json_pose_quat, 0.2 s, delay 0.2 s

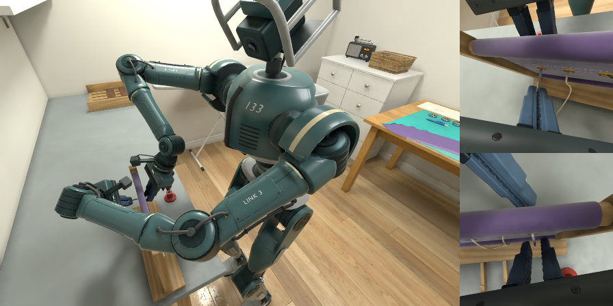R 395 -107 122, 48 -6 -88, 10 -99 12, 14. L 461 -98 137, -42 -50 -75, 1 83 -56, 2. Base. Camera 413 451 685, -40 -69 -60, -87 48 3
{"right": {"position": [0.395, -0.107, 0.122], "rotation": [0.048, 0.967, 0.066, 0.242], "gripper": 0.014}, "left": {"position": [0.461, -0.098, 0.137], "rotation": [0.206, -0.070, -0.934, 0.283], "gripper": 0.002}, "base": [0.000, 0.000, 0.000]}

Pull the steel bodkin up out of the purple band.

{"right": {"position": [0.396, -0.108, 0.122]}, "left": {"position": [0.441, -0.100, 0.133], "rotation": [0.208, -0.070, -0.933, 0.284], "gripper": 0.000}}
